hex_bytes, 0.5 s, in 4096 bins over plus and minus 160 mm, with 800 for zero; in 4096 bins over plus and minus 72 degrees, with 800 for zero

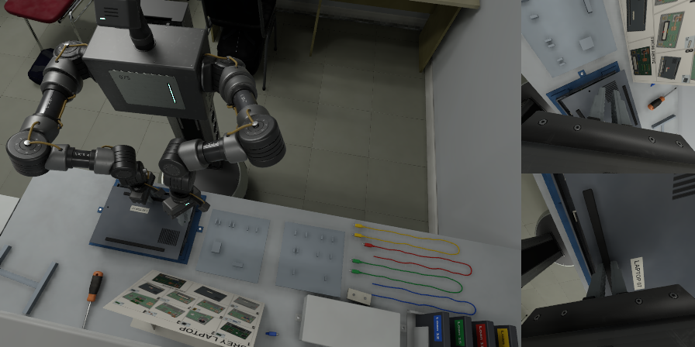R -412 1178 469, 0 100 0, -19 0 -98, 11. L -246 1046 339, -11 95 -30, -69 -29 -66, 13. Base. Camera 1239, 0 90 44, 100 0 0

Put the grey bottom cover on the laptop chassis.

80B7088827F78027F4FFF800800800800800800E29800800800
